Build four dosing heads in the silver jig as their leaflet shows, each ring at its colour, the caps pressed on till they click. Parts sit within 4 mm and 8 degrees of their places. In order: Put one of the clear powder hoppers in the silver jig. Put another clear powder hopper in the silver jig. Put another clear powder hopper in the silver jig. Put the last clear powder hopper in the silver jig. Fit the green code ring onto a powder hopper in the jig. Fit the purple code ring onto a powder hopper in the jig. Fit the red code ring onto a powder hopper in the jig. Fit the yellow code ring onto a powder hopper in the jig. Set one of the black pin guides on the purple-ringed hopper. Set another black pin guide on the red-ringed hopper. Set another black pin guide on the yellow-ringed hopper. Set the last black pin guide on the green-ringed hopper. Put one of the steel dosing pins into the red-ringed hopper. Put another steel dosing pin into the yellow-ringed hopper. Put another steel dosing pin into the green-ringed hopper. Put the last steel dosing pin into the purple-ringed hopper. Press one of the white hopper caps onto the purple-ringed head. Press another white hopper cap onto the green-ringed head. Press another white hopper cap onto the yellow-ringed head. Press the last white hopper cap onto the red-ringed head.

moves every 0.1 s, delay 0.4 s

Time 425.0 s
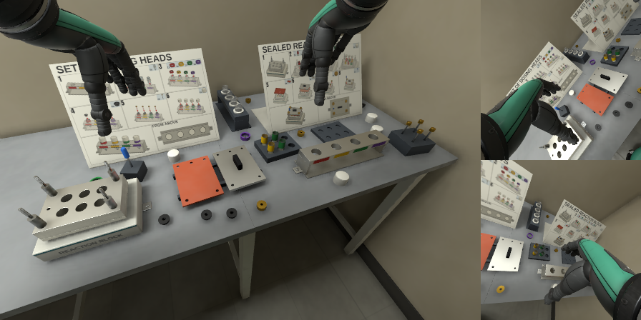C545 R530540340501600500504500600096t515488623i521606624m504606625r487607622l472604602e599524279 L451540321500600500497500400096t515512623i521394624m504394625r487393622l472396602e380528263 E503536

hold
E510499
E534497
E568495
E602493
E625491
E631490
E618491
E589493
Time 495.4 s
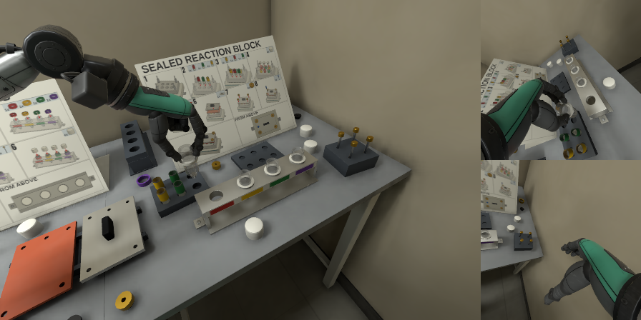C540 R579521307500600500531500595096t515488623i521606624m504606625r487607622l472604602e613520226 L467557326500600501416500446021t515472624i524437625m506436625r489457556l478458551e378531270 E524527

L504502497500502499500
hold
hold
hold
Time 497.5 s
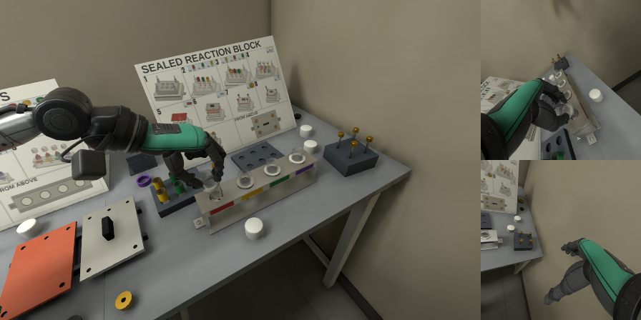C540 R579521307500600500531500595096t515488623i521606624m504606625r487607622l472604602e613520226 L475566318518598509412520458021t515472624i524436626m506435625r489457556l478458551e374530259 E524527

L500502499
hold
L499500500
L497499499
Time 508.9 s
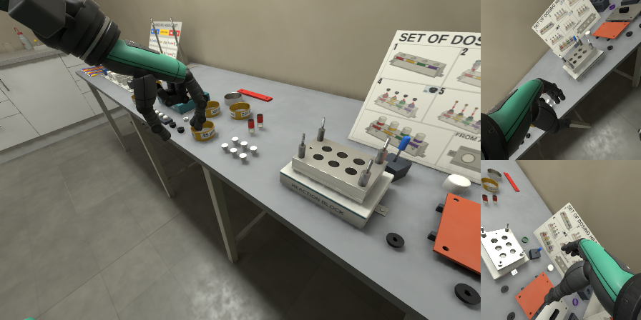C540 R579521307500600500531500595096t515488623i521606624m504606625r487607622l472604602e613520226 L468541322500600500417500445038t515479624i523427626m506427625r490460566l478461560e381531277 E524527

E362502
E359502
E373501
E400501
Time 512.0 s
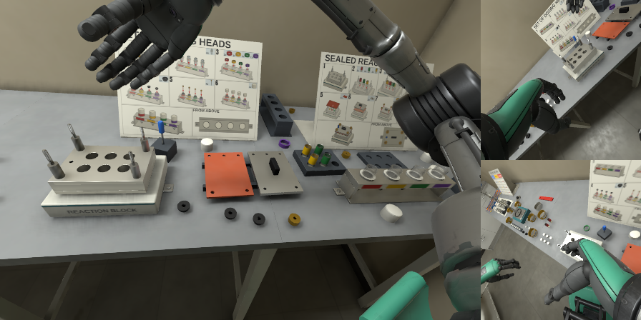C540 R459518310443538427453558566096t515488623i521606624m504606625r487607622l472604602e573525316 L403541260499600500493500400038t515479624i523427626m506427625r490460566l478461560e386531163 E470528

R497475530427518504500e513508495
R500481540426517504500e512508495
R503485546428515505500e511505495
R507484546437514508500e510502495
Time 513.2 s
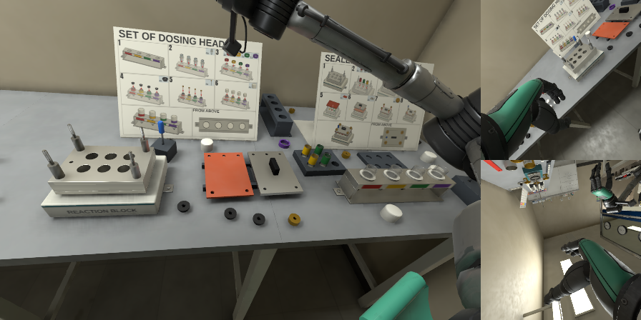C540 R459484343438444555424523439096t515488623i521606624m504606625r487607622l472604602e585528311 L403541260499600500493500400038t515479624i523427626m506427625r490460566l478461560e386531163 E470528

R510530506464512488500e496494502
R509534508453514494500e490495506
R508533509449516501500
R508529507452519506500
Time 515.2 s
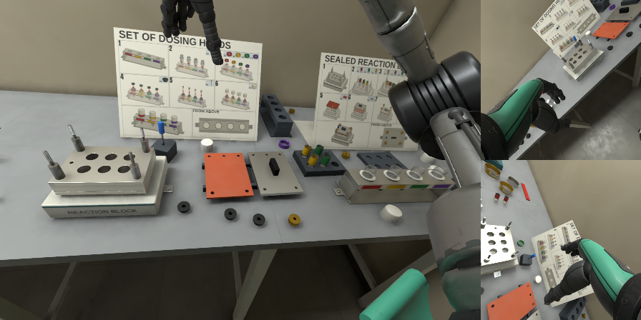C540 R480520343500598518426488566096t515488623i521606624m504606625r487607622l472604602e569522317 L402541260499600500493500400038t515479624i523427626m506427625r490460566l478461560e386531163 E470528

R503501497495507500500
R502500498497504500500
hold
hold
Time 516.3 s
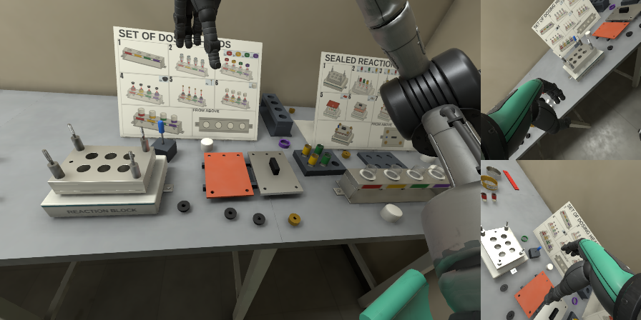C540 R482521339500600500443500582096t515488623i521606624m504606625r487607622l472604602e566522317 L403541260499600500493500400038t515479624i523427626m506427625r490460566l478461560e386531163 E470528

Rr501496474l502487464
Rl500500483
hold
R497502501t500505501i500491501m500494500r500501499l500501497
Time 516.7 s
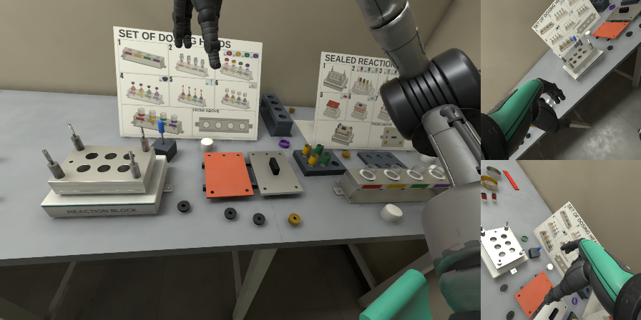C540 R482521339500600501443500582096t515488623i523606624m506606625r489544593l477551599e566522318 L403541260499600500493500400038t515479624i523427626m506427625r490460566l478461560e386531163 E470528

R491507503500498500500t500511501i500486501m500489500
R482515507499495500500t500511501i501486500m500488500
R472522510499493500500t500513500i501489500m500488500
R465528513500492500500t500512500i500488500m500488500
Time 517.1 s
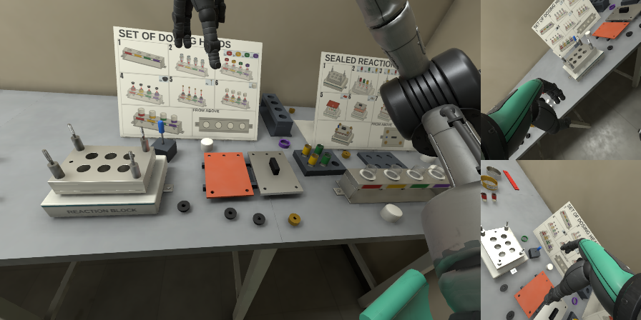C540 R482521339500600501443500582096t515488623i523606624m506606625r490540567l478538561e566522318 L403541260499600500493500400038t515479624i523427626m506427625r490460566l478461560e386531163 E470528

R460531514501492500500t500513500i500494500m500488500
R459533515500492501500t500506500i500495500m500494500
R458534515500492501500t500504500i500497500m500495500
R459535515500491501500t500503500m500496500
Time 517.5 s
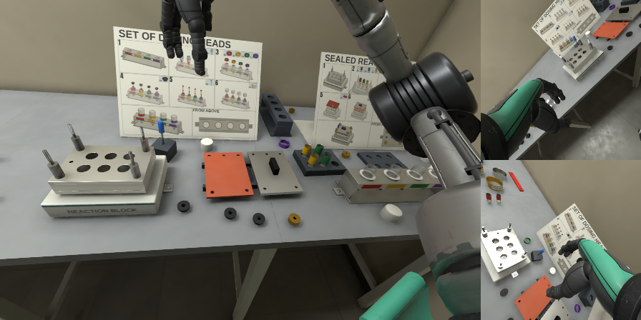C540 R476526342500600500439501579075t515501624i524589625m506593625r490541566l478539559e562524319 L403541260499600500493500400038t515479624i523427626m506427625r490460566l478461560e386531163 E470528

R460535515501491501500t500510499i500495499m500494499r500500499l501500499
R462537514501491501500t500501500i500499500m501499500r500499500l501500500
R463539513501492501500t500499500e475512498
R465542512500492501500
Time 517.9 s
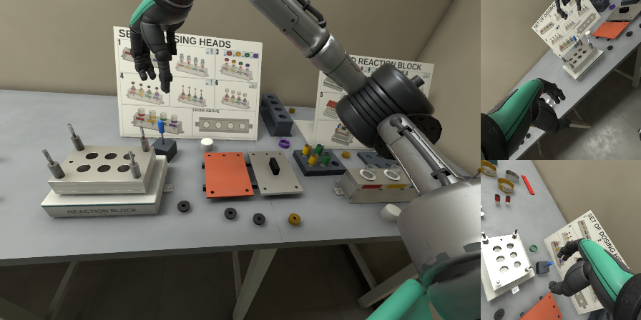C540 R460539348501600499430501572054t515512624i524580625m506582625r490541566l478539559e552529320 L403541260499600500493500400038t515479624i523427626m506427625r490460566l478461560e386531163 E470528

R468543512501492501500t500499500
R473548510501491501500r500501500
R477549509501491501500
R483547506500492501500
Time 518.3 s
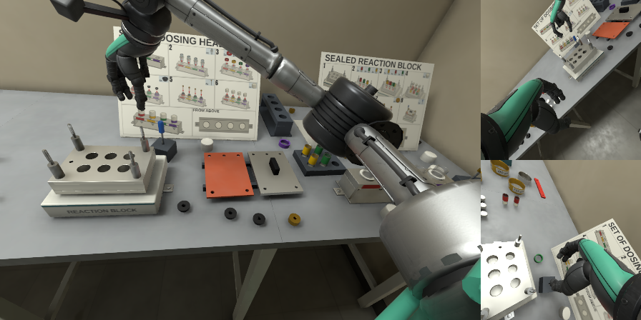C540 R444555353501600499422501562047t515516624i524578625m507578625r490540566l479539559e541534320 L403541260499600500493500400038t515479624i523427626m506427625r490460566l478461560e386531163 E470528

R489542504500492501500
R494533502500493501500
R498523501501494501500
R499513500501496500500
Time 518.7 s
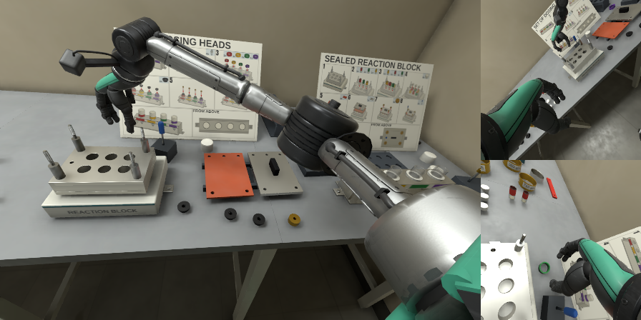C540 R432573357500600499415501552049t515515624i524578625m507579625r490540566l479539559e531542318 L403541260499600500493500400038t515479624i523427626m506427625r490460566l478461560e386531163 E470528

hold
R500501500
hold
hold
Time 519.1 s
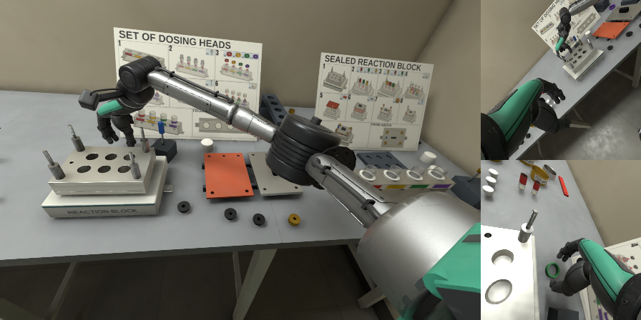C540 R429587358500600499410500543049t515515624i524578625m507579625r490540566l479539559e528548317 L403541260499600500493500400038t515479624i523427626m506427625r490460566l478461560e386531163 E470528

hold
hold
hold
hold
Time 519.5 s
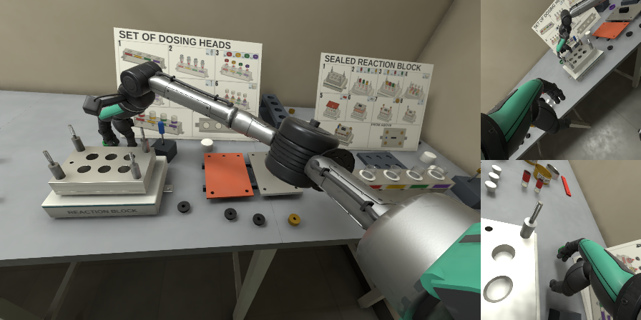C540 R429589359500600500409500542049t515515624i524578625m507579625r490540566l479539559e528549316 L403541260499600500493500400038t515479624i523427626m506427625r490460566l478461560e386531163 E470528

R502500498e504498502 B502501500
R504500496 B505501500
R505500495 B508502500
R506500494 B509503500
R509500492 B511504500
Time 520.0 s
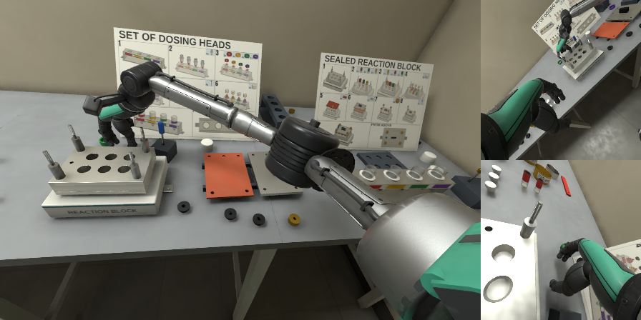C540 R429589359500600500409500542049t515515624i524578625m507579625r490540566l479539559e528549316 L403541260499600500493500400038t515479624i523427626m506427625r490460566l478461560e386531163 E470528

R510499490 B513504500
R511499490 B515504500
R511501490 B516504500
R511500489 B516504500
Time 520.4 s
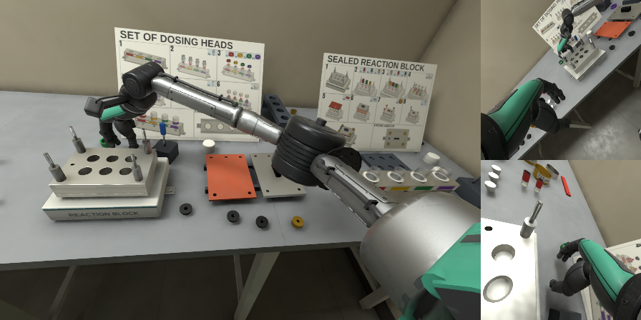C540 R431589356500600500409500542049t515515624i524578625m507579625r490540566l479539559e532549317 L403541260499600500493500400038t515479624i523427626m506427625r490460566l478461560e386531163 E470528

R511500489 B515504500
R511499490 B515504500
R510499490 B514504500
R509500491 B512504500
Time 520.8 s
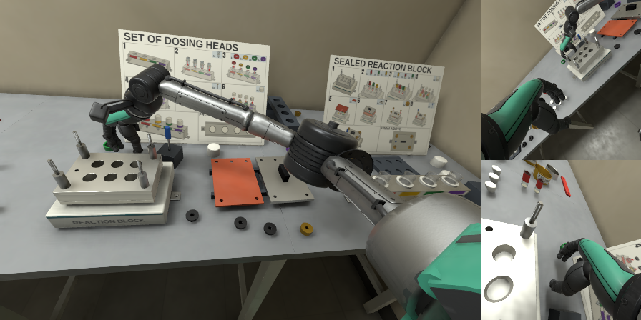C540 R435589352500600500409500542049t515515624i524578625m507579625r490540566l479539559e538550318 L403541260499600500493500400038t515479624i523427626m506427625r490460566l478461560e386531163 E470528

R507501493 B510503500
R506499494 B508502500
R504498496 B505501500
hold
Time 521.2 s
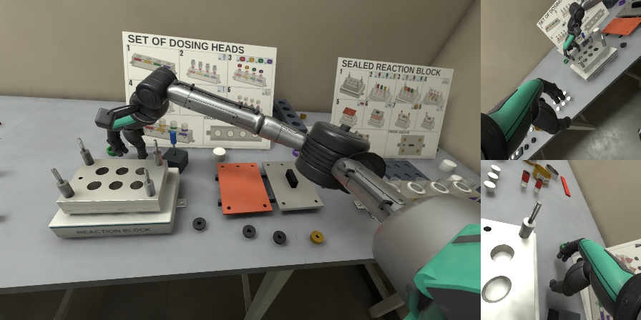C540 R440588348500600500409500542049t515515624i524578625m507579625r490540566l479539559e543551319 L403541260499600500493500400038t515479624i523427626m506427625r490460566l478461560e386531163 E470528

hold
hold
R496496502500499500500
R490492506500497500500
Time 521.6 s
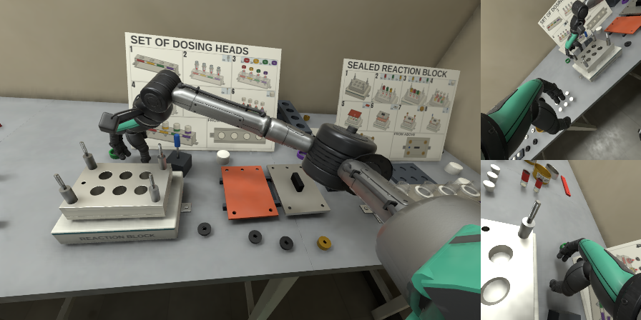C540 R442589346500600500409500542049t515515624i524578625m507579625r490540566l479539559e546551319 L403541260499600500493500400038t515479624i523427626m506427625r490460566l478461560e386531163 E470528

R482486511500495500500
R476483514500494500500
R470485518500494501500
R468492519501494501500
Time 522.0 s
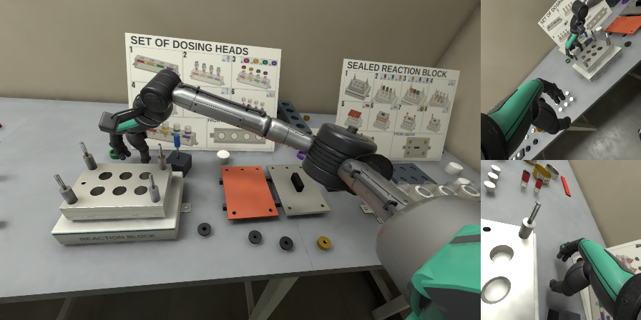C540 R442588346500600500409500542049t515515624i524578625m507579625r490540566l479539559e546551319 L403541260499600500493500400038t515479624i523427626m506427625r490460566l478461560e386531163 E470528

R474505515501494500500
R483515510501494500500
R493518505501495501500
R498513502500497501500
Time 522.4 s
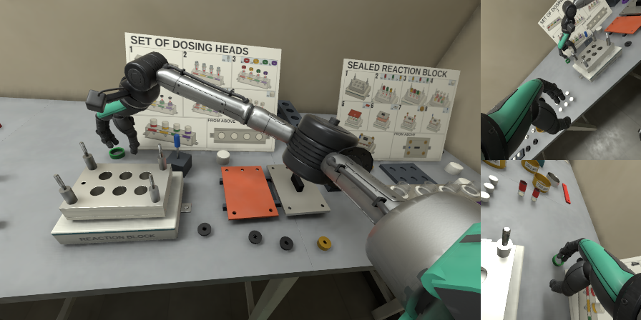C540 R433582352500600499406501535049t515515624i524578625m507579625r490540566l479539559e534548318 L403541260499600500493500400038t515479624i523427626m506427625r490460566l478461560e386531163 E470528

R500507501500498501500
hold
hold
hold
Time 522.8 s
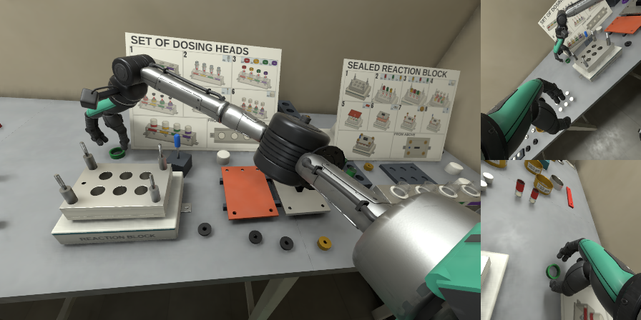C540 R425586356500600500404500527049t515515624i524578625m507579625r490540566l479539559e523547315 L403541260499600500493500400038t515479624i523427626m506427625r490460566l478461560e386531163 E470528

hold
hold
R501501501
R501503502
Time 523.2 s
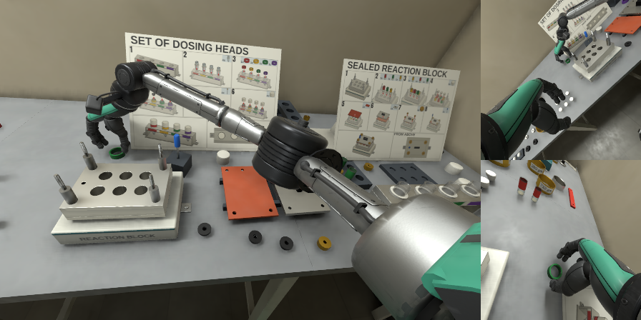C540 R424588356500600500403500525049t515515624i524578625m507579625r490540566l479539559e523548315 L403541260499600500493500400038t515479624i523427626m506427625r490460566l478461560e386531163 E470528

R501505503
R501505502
R501505501
R500506500
R500506500
R500505500
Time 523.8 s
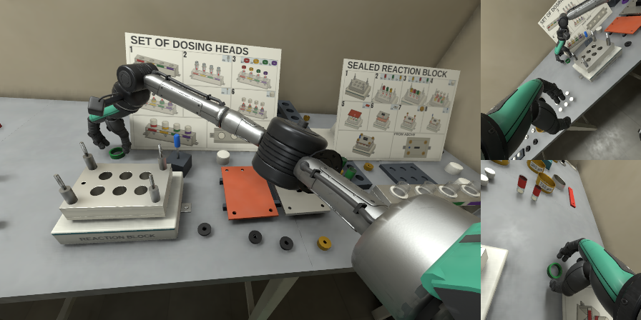C540 R425589357500600500403500525049t515515624i524578625m507579625r490540566l479539559e523549314 L403541260499600500493500400038t515479624i523427626m506427625r490460566l478461560e386531163 E470528

R500503500
R500502499
R500502499
hold
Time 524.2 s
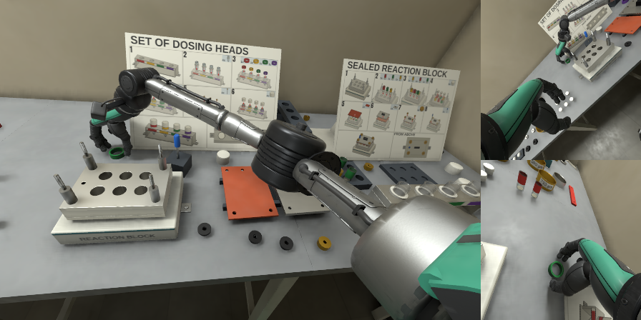C540 R425592358500600500403500525049t515515624i524578625m507579625r490540566l479539559e522550314 L403541260499600500493500400038t515479624i523427626m506427625r490460566l478461560e386531163 E470528

R500502500
R500502500
R500502500
R500503500
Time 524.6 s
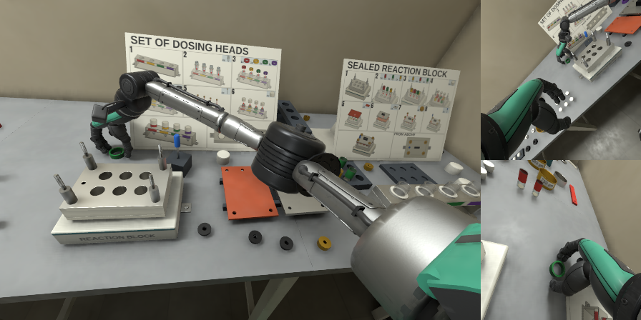C540 R425593357500600500403500525049t515515624i524578625m507579625r490540566l479539559e523551314 L403541260499600500493500400038t515479624i523427626m506427625r490460566l478461560e386531163 E470528

R500504500500500499500m499500500
R500500500500500500500
hold
hold
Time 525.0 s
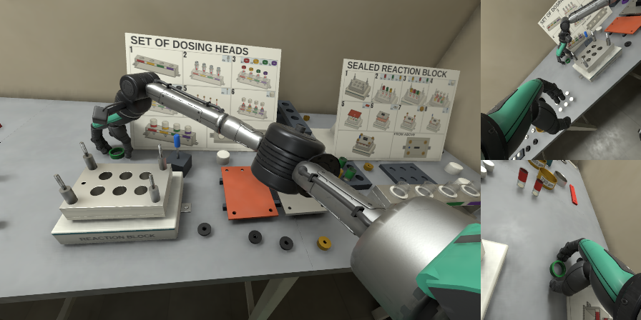C540 R425594358499600500403499525049t515515624i524578625m507579625r490540566l479539559e522551314 L403541260499600500493500400038t515479624i523427626m506427625r490460566l478461560e386531163 E470528

hold
hold
Rm501500500
hold
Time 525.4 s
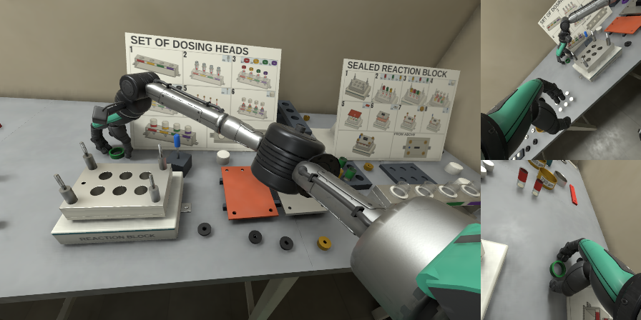C540 R425594357499600500403499525049t515514624i524578625m506579625r490540566l479539559e523551314 L403541260499600500493500400038t515479624i523427626m506427625r490460566l478461560e386531163 E470528

R501500500500500499500
R501499500t500503500i500498500m500498500
Rt500508500i500492500m500492500
Rt500512500i500488500m500488500
Rt500511500i500489500m500489500
Rt500503500i500498500m500499500
Rt500507498i499498499m499499499r500500497l500500498
